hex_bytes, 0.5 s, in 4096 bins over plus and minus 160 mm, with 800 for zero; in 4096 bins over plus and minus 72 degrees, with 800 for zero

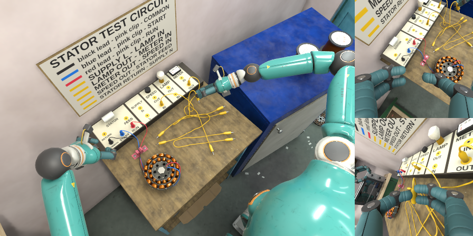R 49 837 540, -91 38 -18, 19 75 63, 3, tips 0 -11 129, 12 9 131, -12 10 131. L -263 726 280, 14 86 50, 94 4 -34, 29, tips 0 24 130, 12 -23 131, -12 -22 131. Base. Camera 942, -3 88 46, 100 3 0

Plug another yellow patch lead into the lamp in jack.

A428DB9CB7BCA4767CFFF80081C7E68007D97E68007E77F1800800800800800800C43800800800800800800800800800800800800
